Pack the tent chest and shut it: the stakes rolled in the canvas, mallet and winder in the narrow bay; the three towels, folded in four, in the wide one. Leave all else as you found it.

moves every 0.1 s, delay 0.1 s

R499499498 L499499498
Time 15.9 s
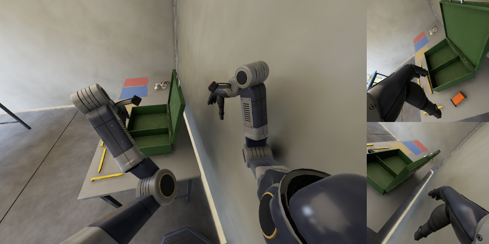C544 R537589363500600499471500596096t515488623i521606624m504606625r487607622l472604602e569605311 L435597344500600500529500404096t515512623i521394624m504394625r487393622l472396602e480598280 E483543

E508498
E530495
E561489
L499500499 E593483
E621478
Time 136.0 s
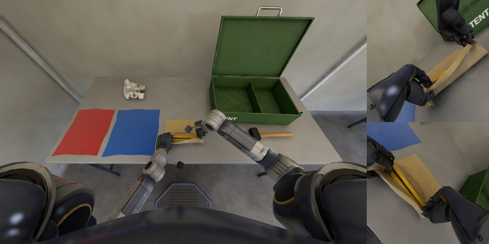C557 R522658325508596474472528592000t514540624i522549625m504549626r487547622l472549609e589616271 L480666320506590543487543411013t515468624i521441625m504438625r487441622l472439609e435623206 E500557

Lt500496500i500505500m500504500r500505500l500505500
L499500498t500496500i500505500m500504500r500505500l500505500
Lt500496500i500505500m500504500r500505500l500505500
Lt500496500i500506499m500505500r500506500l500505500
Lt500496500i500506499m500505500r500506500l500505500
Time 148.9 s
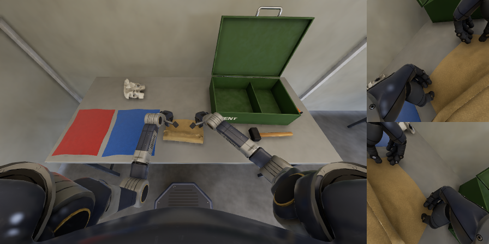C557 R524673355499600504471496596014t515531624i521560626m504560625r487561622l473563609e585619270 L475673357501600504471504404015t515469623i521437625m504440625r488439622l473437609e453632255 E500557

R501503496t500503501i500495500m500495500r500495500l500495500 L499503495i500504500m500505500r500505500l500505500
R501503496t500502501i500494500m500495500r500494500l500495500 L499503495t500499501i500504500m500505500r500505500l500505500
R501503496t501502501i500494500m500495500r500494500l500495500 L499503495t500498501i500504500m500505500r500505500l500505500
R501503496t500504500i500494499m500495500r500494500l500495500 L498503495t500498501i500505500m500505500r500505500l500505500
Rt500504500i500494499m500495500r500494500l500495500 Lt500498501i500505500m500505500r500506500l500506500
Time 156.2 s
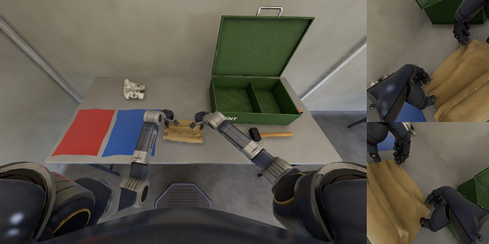C557 R524668350500600500471500596042t515518624i521576625m504576625r487576622l472578609e587619268 L476667354500600501471501404041t515481624i521425626m504425625r487425622l472422610e453631254 E500557

R500503496 L500504496
R500504498m500503500 L500505498i500497500
R499506499i500501500l500501500 L500506499
R499507499 L499507499
R500507499 L499508499
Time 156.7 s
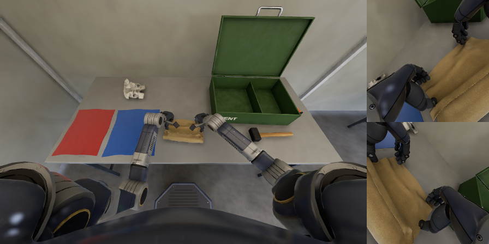C557 R524671349500600500471500596053t514513624i521581625m504581625r487582622l472583609e586620267 L476670352500600501471501404051t515487624i521420626m504420626r487419622l472418610e452632252 E500557

R500506499 L499507499
R500505499 L500506499
L500504499
hold
Rt501500500
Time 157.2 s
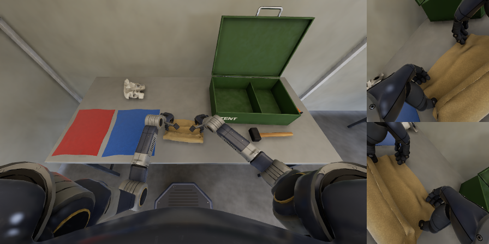C557 R524673349500600501471500596054t514513624i521581625m504581625r487582622l472583609e586620266 L476673353500600501471501404052t515487624i521420626m504420625r487419622l472418610e452632252 E500557

R500502499 Lm500499500
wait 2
R499498500 L499498499i500499500
R499494501r500499500 L499495500t501499500m501500500
R500493502 L500494503i500500499
R500495504t500503500i500497500m500497500r500497500l500498500 L500495504i500501500r500503500l500502500
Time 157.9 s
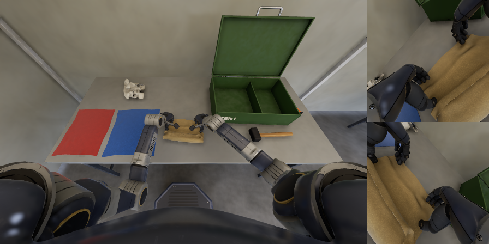C557 R524672350500600500471500596054t515512624i521581625m504581625r487581622l472583609e586620267 L476672353500600501471501404052t515487624i521420625m504419625r487419622l472418610e452632253 E500557

R500497507t500507500i500496500m500498500r500494500l500494500 L500496506t500493500i500504500m500502500r500506500l500505500
R499498511501500501500t500503500i500497500m500497500r500497500l500496500 L500497508501500499500t500497500m499503500r500503500l500501500
R499498513t500505500i500497500r500497500l500497500 L500498510t500499500i500501500m499501500r500504500l500504500
R499498513501500500500t501513498i500493499m500495499r500497500l500497500 L501499510t500492499i500505500m500503500r500503500
R499499512501500500500t499500500i500499500m500498500 L501499509501500500500t500498500i500503500m500503500l500501499
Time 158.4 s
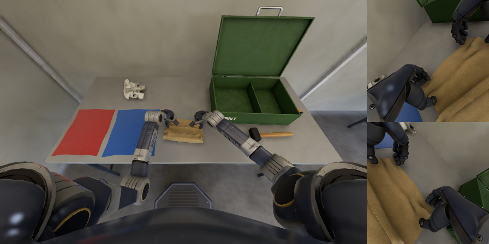C557 R524671356500600501471499596041t516520624i521576625m504577625r487576622l472578609e585618272 L476671358501600501471501404045t515482624i521423625m504422625r487425622l472423610e454631257 E500557

R499499510t500509498i500494499m500496499 L500500507t500493499i500504499l500501500
R499499505t499496501i500500501m500498500 Lt501483497i500510499m500506499l500501500
Rt500506500i500496500e501497503 L500499500t500498500i500502500m500501500
R500499499501500500500t500495501i500501500 Lt499505501i500498501m500501500
Ri500501500
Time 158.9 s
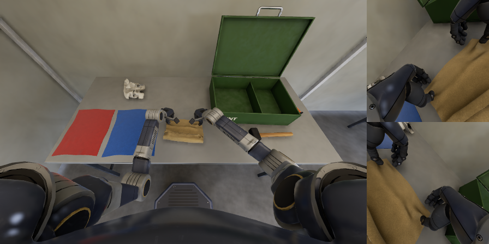C557 R523671359499600502471498596033t515525624i521572625m504574625r487574622l472576609e585617275 L476671360501600502471502404027t516471623i521431625m504427625r487426622l472424609e454631259 E500557

hold
Rt500497500i500502500m500501500l500501500 Lt500505500i500497500m500498500r500498500l500498500
R500500498i500501500
R500501497t500498500i500502500r500501500l500502500 L499500498t501504500i500496500m500497500r500496500l500496500
R500501497i500501500 L499501497t500503500i500497500m500497500r500496500l500496500
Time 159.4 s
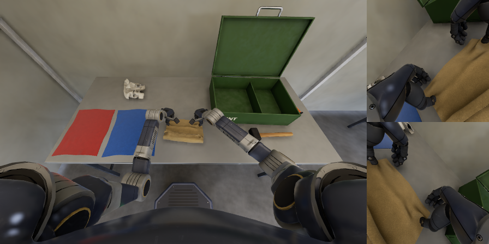C557 R524671359499600502471498596040t515519624i521574625m504574625r487574622l472577609e585617274 L476671360501600502471502404043t515482624i521424626m504424625r487424622l472422610e454630259 E500557

R500501497i500501500m500501500 L499501497t500503500i500496500m500496500r500496500l500496500
R500501497r500501500 L499502498i500498500
R500502498 L499502499t500502500
R499503499 L499503499
R499504499 L499504499
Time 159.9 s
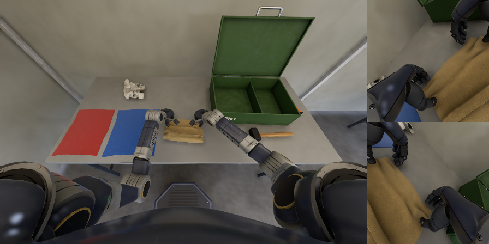C557 R524672358500600502471498596042t515518624i521575625m504575625r487576622l472578609e585617273 L476672359501600502471502404050t515485624i521421626m504420625r487420622l472418610e454631258 E500557

R500504499 L500504499
R500504499 L500503500
L500504499
R500503499
hold
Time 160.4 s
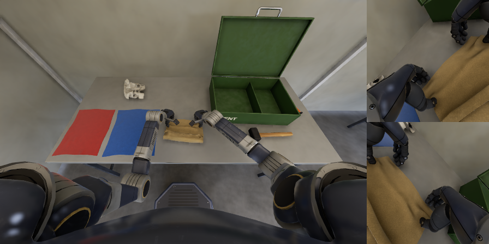C557 R524673358499600502471498596041t515519624i521575625m504575625r487576622l472578609e584618274 L476673360501600502471502404051t514486624i521421626m504420625r487420622l472418610e454631259 E500557

hold
Rt500502500i500499500r500494500l501495500 L499504498t501497500i500502500m500501500r500506500l500506500
R500503498t501508500i500496500m500498500 L499504497t501490499i500505499m500502499
R501503497t501517497i500491498m500496499 L499504496t502480497i500510498m500505499
R501503498501500500500t502520496i500490498m500494499l500497500 L499503497501500500500t502478496i500510498m500506499r500503500l500502500
R500503499t502522494i499488498m500493499r500497500l500496500 L499503498t503473493i499514498m500509499r500503500l500503500
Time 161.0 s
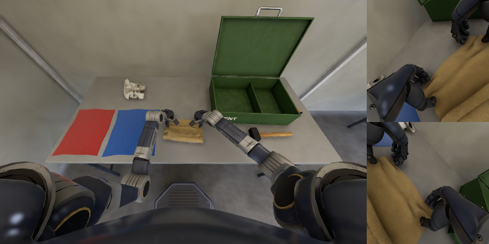C557 R524674358500600502471498596028t515528623i521569624m504573624r487570622l473573609e585618273 L476673359500600502471502404035t515476623i521428624m504424624r487426622l472424610e454631258 E500557

R500501498t500507499i500495500r500496500l500495500 L499502497t502479494i499512498m500509499r500505500l500505500
Rt499499501m500497500r500495500l500495500 Lt501489497m500507499r500506500l500507500
R501501497501500500500t499494503i500501501r500496500l500496500 L499501495501500499500t499499501i500503500m500504500r500506500l500506500
R501501497t499493502i500503501m500500501r500499500l500499500 Lt499507504i500499501m500501501r500502500l500502500
R500501497t499491502i500504501r500502500l500502500 L499500497t498514505i501495502m500499501r500499500l500499500
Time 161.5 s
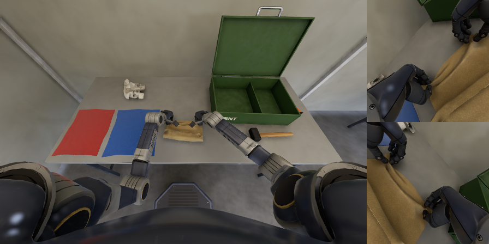C557 R524674357499600504471496595012t516538622i521562624m504567624r487565622l473566609e585619271 L476674358501600504471504404003t517455618i520440623m504434623r487433622l472431610e453631255 E500557

R500501497t499489502i500505501m500501501r500504500l500504500 L499501497t498519505i501492502m500497501r500497500l501497500
R500501497500501500500t500491502i500503501m500500501r500502500l500502500 L499501497t499514503i501493502m500499501r500499500l501499500
R501502497t500491503 L499502497500500500500t499512503i500495501m500500501
R501502497500500500500t500495502i500499500m500498500r500498500l500499500 L499502496t499506503i500501501m500502501r500503500l500503500
Rt500504500i500496499m500497499r500495500l500495500 L499503496t500499501i500502500m500499500r500505500l500505500
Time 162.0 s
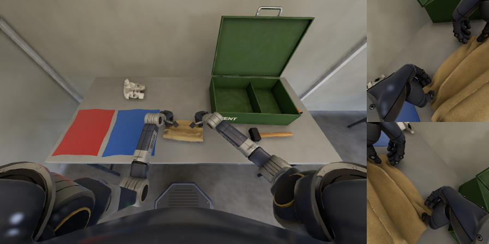C557 R524674357499600504471496596020t515532623i521567625m504567626r487567622l473569609e585619270 L475673358502600504471504404022t515469623i521432625m504432625r487432622l473430610e453631255 E500557

R500503497t501513496i500491498m500495498r500494500l500494500 L498504496500500500500t501486497i500509498m500503499r500505500
R500503498501500500500t501516495i500491498m500495498 Lt503477492i499514496m500507498r500504500l500504500
R500502499501500500500t501510497i500494499 Lt500506501i500499500m500502500r500498500l500498500
Rt500500501i500499500m500499500r500498500l500498500 L500501499t499515504i500494502
Rt500495503i500502501m500500501r500498500l500498500 Lt498520505i500491503m500497502
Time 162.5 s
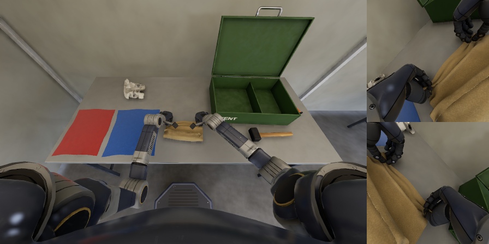C557 R524674356499600505471495596001t516544620i521558623m504562623r487561622l472563609e585620269 L475674357502600504471505404002t516456620i521442623m504437624r487437622l473435610e452632254 E500557

Rt499494503r500497500l500498500 Lt499514503i500494502
Rt499494502l500498500 Lt499512502i500499500
Rr500498500l500498500 Lt500511502
Rt499494502i500501501l500498500
Rt499494502m500500501 L499504498i500501500
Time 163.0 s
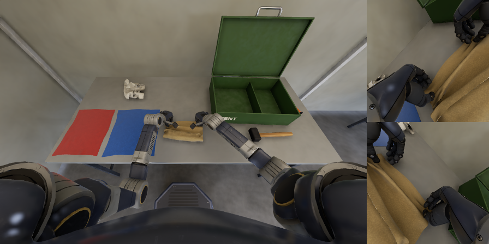C557 R524674356499600505471495596006t516540622i521560624m504562624r487558622l472560609e585620269 L475673357502600505471505404023t515472624i521434625m504434626r487434622l473432610e452632254 E500557

Ri500501501
Rr500499500
Rm500499500l500499500
Lt500506501
Rr500499500
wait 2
R500501500496500499500 L499504498497500501500t500505501
R500500500493500498500 L499503499494500502500
R500500500494500498500t500495501i500502500m500501500r500502500l500502500 L500502500494500502500
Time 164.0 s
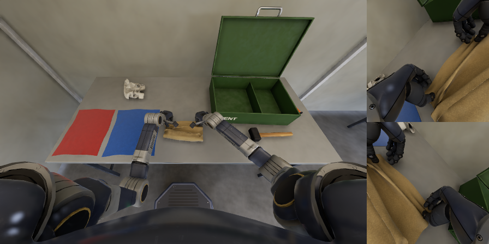C557 R524673356500600500471500596010t515536624i521561625m504561625r487556622l472558609e585618272 L475673357500600500471500404024t515474625i521435626m504434626r487434622l473432610e453631257 E500557

R500500500t500495501i500503500m500503500r500506500l500506500 Lt500507501i500497500m500498500r500497500l500497500
R500500500498500499500t500492500i500507500m500507500r501508499l499511500 L500501499499500501500t500505500m500497500
Rt500495500i500505500m500504500r500508500l500508500 L500501500t500505500i500495500m500495500r500497500l500497500
R499500501t500492500i500510500m500509500r500510500l500509500 L501500502t499505499i500492500m500493500r500496500l500496500
Rt500496501i500507501m500505501r500506500l501504500 L501500503t500500499i500492500
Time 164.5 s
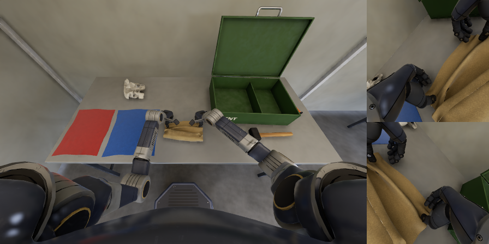C557 R524673356501600497471503596022t515528624i521565625m504566625r488564621l472568609e585617275 L475673357499600497471497404033t515480625i521433625m504432625r487431622l473429610e454631258 E500557

R499500501t500493501i500512501m500510501r500508500l501507500e501497505 L501500503t500501499i500489500m500491499r500494500l500494500
R499500501t500496500r500504500l500504500 L501500502i500491500m500492500e506499504
R499500501t500495500i500510500m500509500r500505500l500505500 L501500502t500503500i500490500m500493500r500495500l500495500
R499501501 L502500502m500499500
R499501500t500497500i500505500m500505500r500503500l500503500 Lm500501500
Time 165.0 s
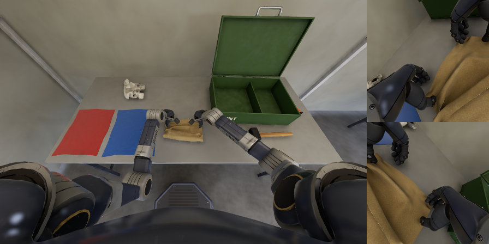C557 R524673357501600497471503596043t515520625i521578625m504578625r488574621l472576609e585616276 L476673359499600497471497404048t515483624i521418625m504421625r487423622l473421610e456630260 E500557

R499501499501500500500i500503500 L500501500m500502500
R499501499502500501500i500501500m501501500l500501500 L499501499501500499500i501500500
R500501498502500501500t500503499i500502500m500502500r500499500l500499500 L499501498503500499500i501501500
R500501498502500501500t501508499i500498500m500499500 L499502498503500499500i501502501
R499502499503500500500t501512498i500495500m500498500 L500502499502500499500i500504501
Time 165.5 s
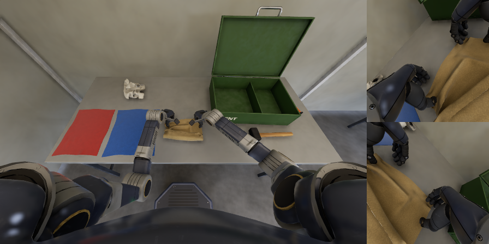C557 R524673357500600500471500596044t515521624i521580625m504580625r488575621l472577609e585617274 L476673359500600501471501404048t515484624i522418625m504423625r487423622l473421610e455631258 E500557

R499502499502500500500i500494500m500497500 Li499504500
R500501499t500507499i500495500r500499500l500499500
R500501500t500503500m500498500r500498500l500498500
Rt500500501i500499500m500498500r500497500l500497500
Rt500498501r500497500l500497500
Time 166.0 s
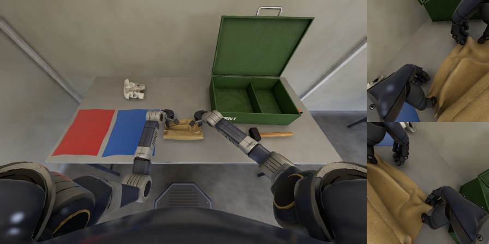C557 R524673357500600502471498596030t516530623i521574625m504576625r488573621l472575609e585618273 L476673359500600501471501404047t515484624i521423625m504423625r487423622l473421610e455631258 E500557

Rt500499500i500499500m500498500
R500501499t500504499i500496499m500497500r500498500l500498500 Lt501499500
R501501498
Rt500505499
R500501498501500500500i500498500m500498500r500499500l500499500
R500501498r500499500
